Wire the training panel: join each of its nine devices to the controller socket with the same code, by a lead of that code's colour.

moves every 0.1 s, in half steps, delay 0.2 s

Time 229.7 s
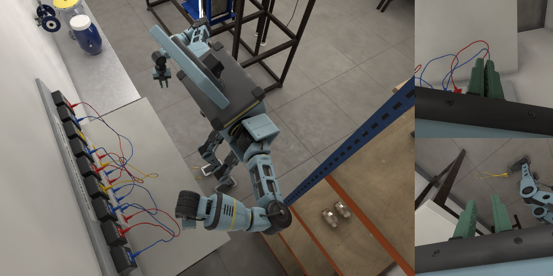C562 R429824519502599485599500510023e491745563 L481751296493600499511500401003e556724291

R524580489502480501500e402476501
R516546490500488500500e373442496
R515532484498492499500e386458486
R511530486498494499500e416480484
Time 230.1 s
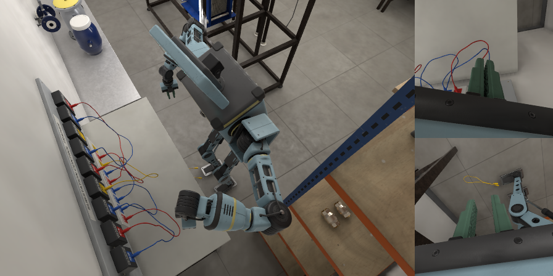C562 R437849517505599487595500531023e477744564 L481750296493600499511500401003e556724291

R510528490500494500500e427492480
R510528490500492500500e429498477
R509528489500492500500e435506476
R509530489500492500500
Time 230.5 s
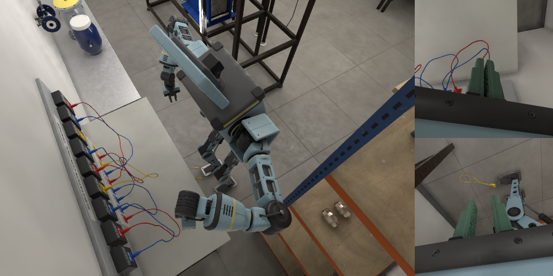C562 R440857515505599487593500537023e456739561 L481750296493600499511500401003e556724291

R515544484498490499500
R521564476498484499500
R526576467498480499500e414566432
R531588458498476499500
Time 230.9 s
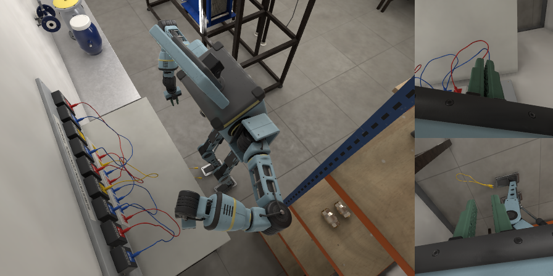C562 R442865512506599487590500544023e441741554 L481750296493600499511500401003e556723291

R538604449498472499500
R539610441497470498500e482618427
R540610440497472498500e501616432
R536596445498478499500e509600433
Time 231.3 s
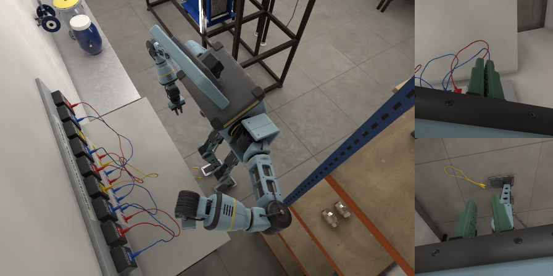C562 R448884503509599487581500559023e425760538 L481751296493600499511500401003e556724291

R530580450498486499500e511582437
R519556464498494499500e512554456
R513538477e510536472
R506518489e506518487
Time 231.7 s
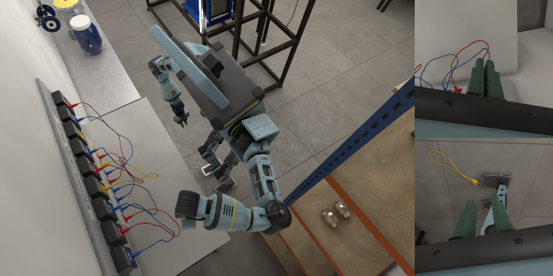C562 R455903492513598487571500571023e426781523 L481750296493600499511500401003e556723291

R501506496e502506494
hold
hold
R502500501
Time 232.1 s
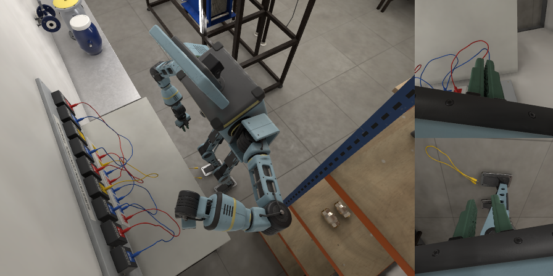C562 R458910487514598486570500572023e428787519 L481750296493600499511500401003e556724291

hold
B500499500
B499497500
B497493500
B495488500
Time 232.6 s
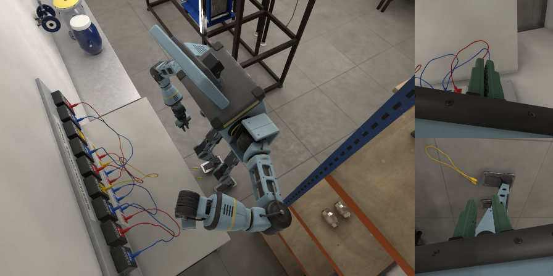C562 R458910487514598486570500572023e428787519 L481751296493600499511500401003e556724291

B494483500
B492479500
B491475500
B490472500
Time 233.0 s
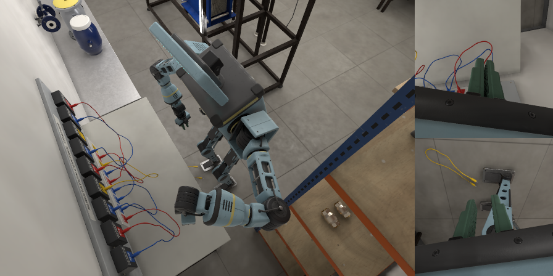C562 R457910491514598486570500572023e427786524 L480751299493600500511500401003e555724296

B489469500
B487466500
B487464500
B486463500
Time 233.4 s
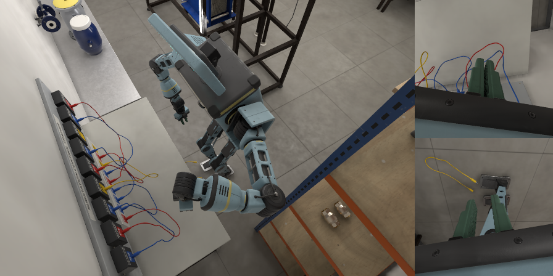C562 R455910504514598486570500572023e425786536 L478751313493600499511500401003e553724308

B486462500
B486462500
B486463500
B486463500
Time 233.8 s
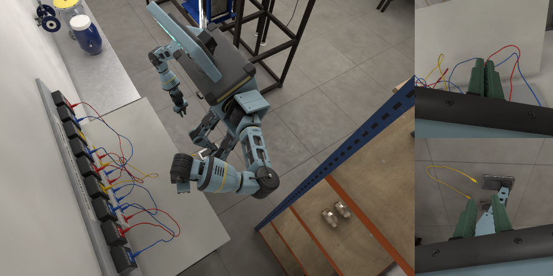C562 R452910521514598486570500572023e422786553 L475751330493600499511500401003e550724324

B487464500
B488466500
B489469500
B490472500
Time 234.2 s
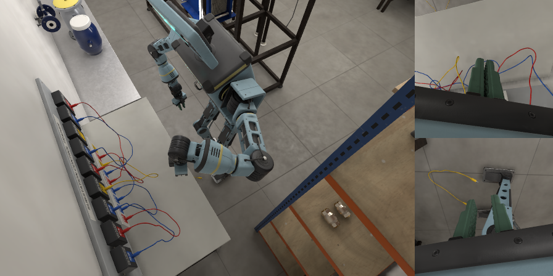C562 R449910538514598486570500572023e419786570 L472750346493600499511500401003e547724341

B491476500
B492479500
B494483500
B495488500
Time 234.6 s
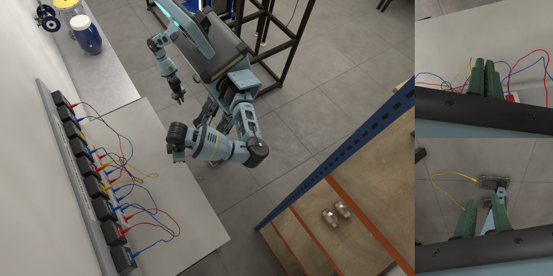C562 R446910550514598486570500572023e416786583 L469750359493600499511500401003e544724354

B497493500
hold
B498501504
B496504512
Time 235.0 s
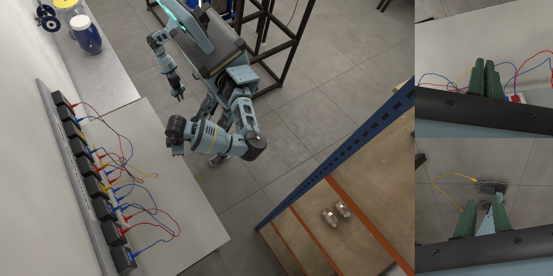C562 R445911556514598486570500572023e415786589 L468750365493600499511500401003e543724360

B492507523
B488510532
B485512541
B482514549
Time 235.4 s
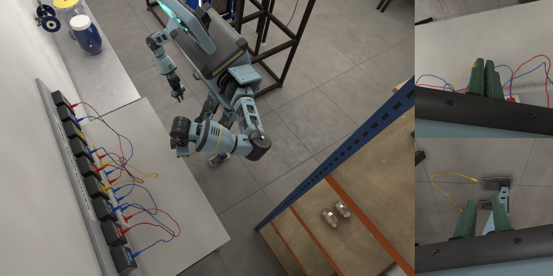C562 R445911554514598487568500573023e414786585 L472751364493600499513500401003e550724361

B479517557
B477519563
B474520568
B472521573
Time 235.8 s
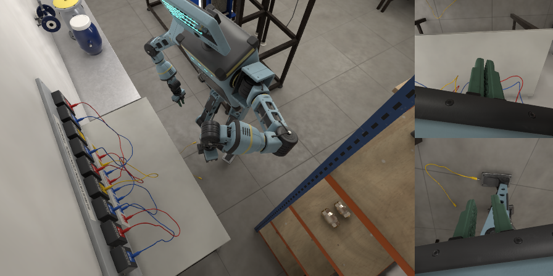C562 R448911543516598489556500583023e413786569 L504751358493600498528500404003e580724366

B471522577
B470523581
B470524582
B469524582
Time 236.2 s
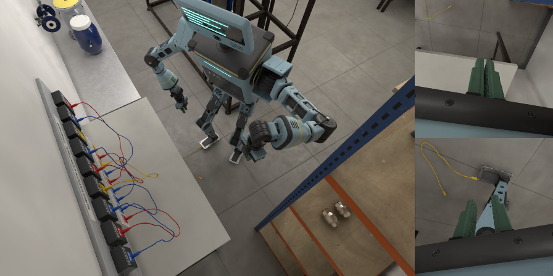C562 R456910527518598493537500593023e416786545 L550751359494600497548500412003e622724383

B469524582
B470523580
B471522578
B473521574
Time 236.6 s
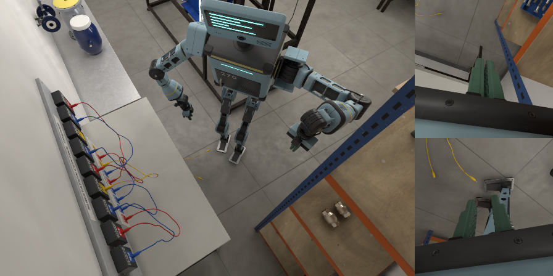C562 R467910513519598497516500599023e425786520 L595751369494600495566500424003e664724412

B475520568
B477519562
B479517556
B482514549
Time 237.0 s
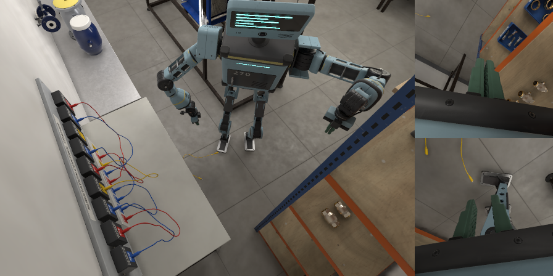C562 R482910500519598502491500600023e438786499 L643751394496600494582500443003e695724447

B485512541
B488510532
B492507523
B495504514
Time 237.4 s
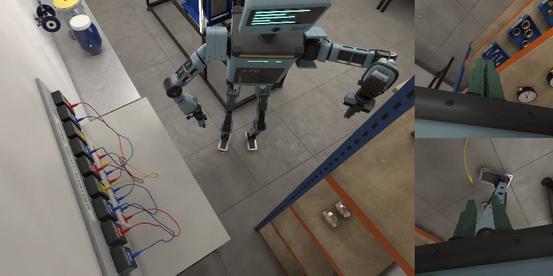C562 R493910495519598504476500597023e450786487 L668750414497600493590500456003e712724474

hold
hold
hold
hold
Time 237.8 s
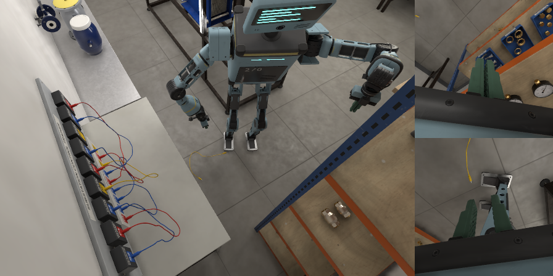C562 R497910494519598505471500596023e454786483 L675751420497600493592500461003e716724484

hold
hold
hold
hold
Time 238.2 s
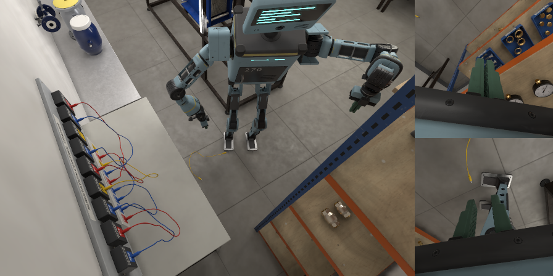C562 R496910494519598505472500596023e454786483 L674751420497600494592500460003e716724483

R500504503 L500506500e500510497
R501514506e495516506 L500518500e500530490
R501524508503500500500e493528509 L501530498503500500500e501550486
R499534504e490538510 L501538498e501560483
R499544502e490546510 L501546498e502568484
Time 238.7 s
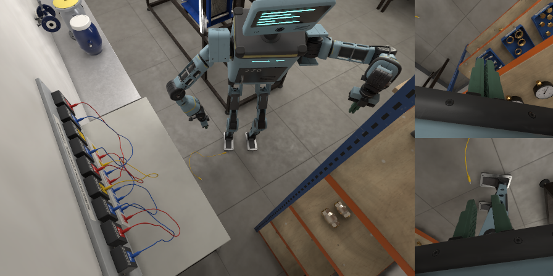C562 R497912495519598506472500596023e453788484 L674752420497600494592500460003e716726482

R500550500e494552511 L500552500e503572487
R501552498e498552509 L499550502e503568490
R500546497e497548508 L500546500e502560491
R500540497e495542506 L500540500e502554491
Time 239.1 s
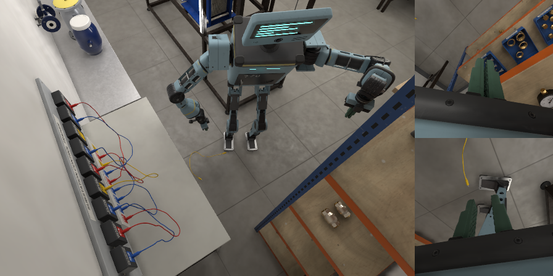C562 R496923496519598507472499596023e452798486 L674764420497600495592500460003e716741479

R500536497e493538505 L500536500e501550493
R500538500e495540506 L500536500e501550493
R500542497e498542506 L500540500e501550496
R500540497e498542506 L500540500e502546497
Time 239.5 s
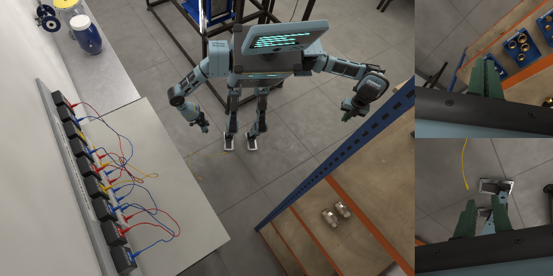C562 R496931495519598507472499596023e451807487 L674773420497600495592500460003e717753477

R500540497e498540506 L502538501e501542498
R500538500e498540506 L502536501e501540498
R501540498e499540504 L500538500e503540500
R500540497e499540504 L500540500e503540500
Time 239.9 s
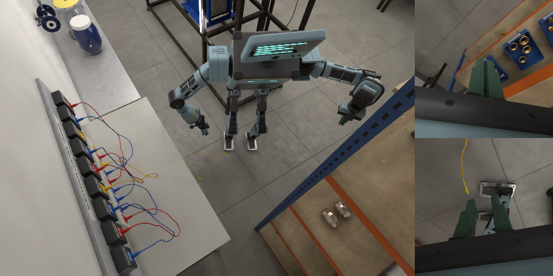C562 R496939495519598507472499596023e451816488 L674780420497600495592500460003e717763476

R500538497497500500500e499540504 L500538500e503540500
R501540498e499540504 L500540500e503542500
R501540498e499540504 L500540500e503542500
R500542497e499542507 L500542500e503542500
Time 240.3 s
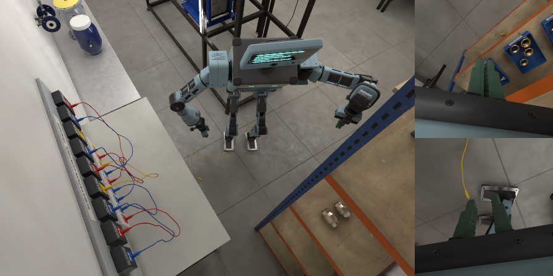C562 R496949495519598506472500596023e451825489 L675790420497600494592500460003e717771476

R498542496e498542509 L500538500499500502500e503542500
R500536497e495538506 L500534500e502542497
R500526497e492530507 L500526500e501536493
R500514497e494518508 L500514500498500499500e501520496
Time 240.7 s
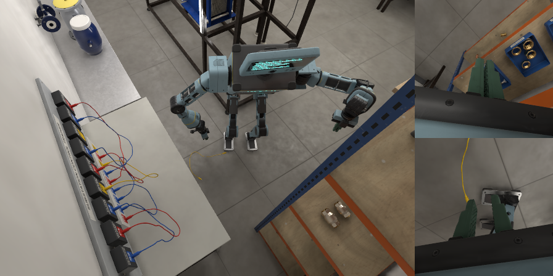C562 R497957494519598506472500596023e450834491 L675797420497600494592500460003e718780476

Re497506508 L499502502
hold
L500502500
hold
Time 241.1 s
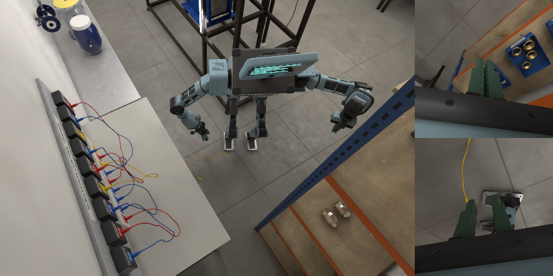C562 R496960494519598506472500596023e449838492 L674800420497600493592500460003e718785475

hold
R501502498500508500500 L495504503497500500500
R501502498500518500500 L487506510493500499500
R501500498500530500500 L479508517486500499500
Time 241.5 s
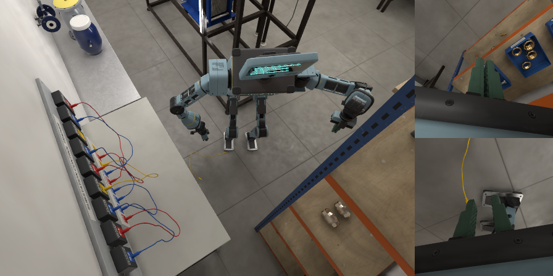C562 R496960494519598506472500596023e449838492 L674800420497600493592500460003e718785475

R498500499498542499500 L471510520480500499500
R500500497498548499500 L467512525477500500500
R500500497500550500500 L464512525477500500500
R501500496500550500500 L466510524479500501500
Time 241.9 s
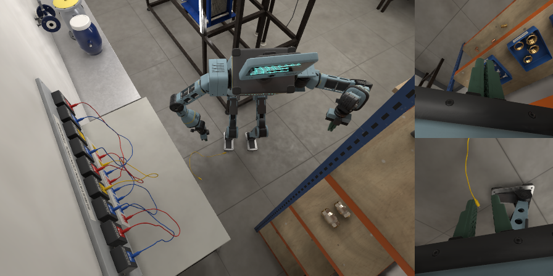C562 R497960493520598501493500600023e449838497 L670802423498599484592495461003e720785480

R500500497498546499500 L470510522480500499500
R500500497498534499500 L475508519484500500500
R498500499500522500500 L483504512489500501500
R498502499500510500500 L493502505
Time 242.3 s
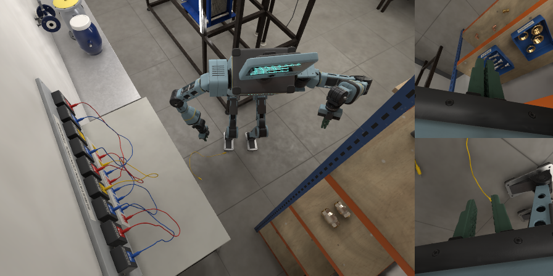C562 R496960493519598493532500595023e449839507 L662805429498594466592488462003e721784487

R500502500500504500500 L499502502
hold
hold
hold
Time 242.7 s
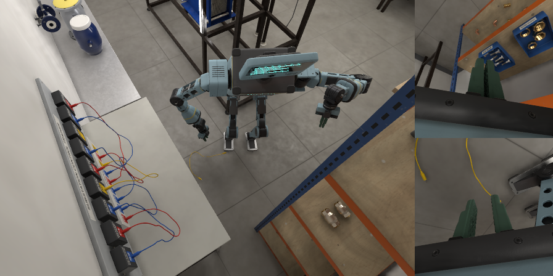C562 R496960493519598492539500592023e450839510 L661805430498593463592487463003e722784489

R502504501 L500506500
R500514503e502514501 L501516498e501516496
R500524503e502524504 L501526498e499532492
R500532503e501534506 L500534500e500542490
R502540501e502540507 L500540500e501544493
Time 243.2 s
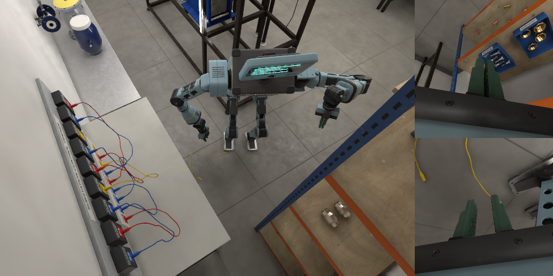C562 R496963493519598492539500592023e450840510 L661807430498593463592487463003e722785489

R500550503e506548505 L501548498500500500500e501552493
R500554500e509550502 L501556496503500500500e500560490
R500548500e504546501 L499554494e500556487
R501542498e500542503 L501552493503500500500e500554487
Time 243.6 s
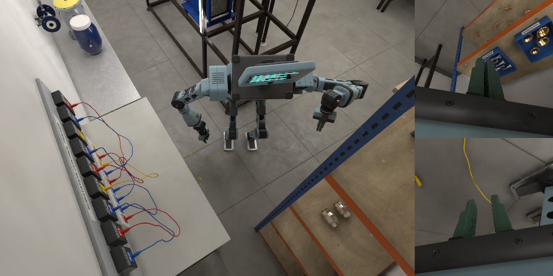C562 R496972494519598492539500592023e451849511 L661817430498593464592487462003e722795488

R500540500e499542502 L501554493504500501500e500552487
R500542500503500500500e500542500 L502560491507500501500e500552487
R500544500e502544501 L500562490506500499500e500550487
R500540500500500500500e500542503 L500558490506500499500e501550486
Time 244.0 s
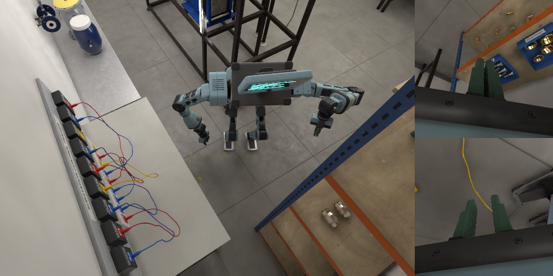C562 R497980494519598492539500592023e452858511 L661827428498594466592488462003e722806485

R500542500e500542500 L500558490e500550487
R498542499e500542500 L502558491504500501500e500550487
R501542498e500542500 L501560493506500499500e500550487
R500540500e499540502 L499558492506500499500e500550484
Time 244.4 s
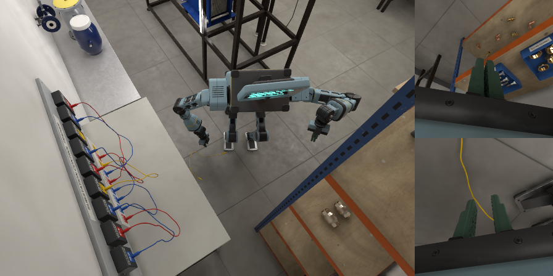C562 R496991494519598493539499592023e452867511 L661842426498595470592490461003e722817482

R501540498e500540500 L500556490504500501500e500550484
R500540500e500540500 L500556490504500501500e500548487
R500542497e502542501 L500558490504500501500e500548487
R500542497e502542501 L500552490503500500500e500548487
